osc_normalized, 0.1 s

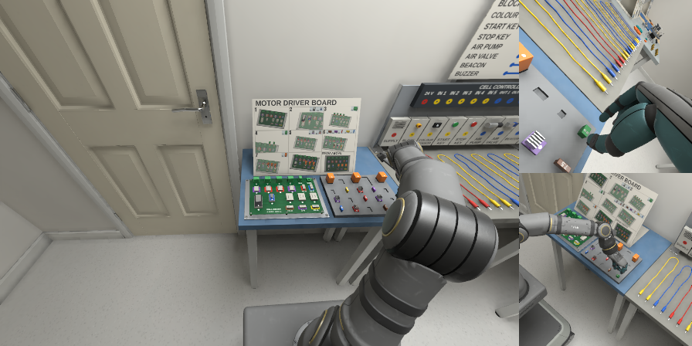R 406 -340 70, 0 0 -100, 0 -100 0, 12, tips 13 22 104, 12 57 105, 5 36 62. Base. Camera 23 153 550, 74 -5 -67, -6 -100 0

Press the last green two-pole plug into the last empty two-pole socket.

[-0.004, 0.000, -0.017, 0.000, 0.000, 0.000, 0.70, 0.000, 0.000, 0.000, 0.000, 0.000, 0.000, 0.000, 0.000, 0.000, 0.000, 0.000, 0.000]
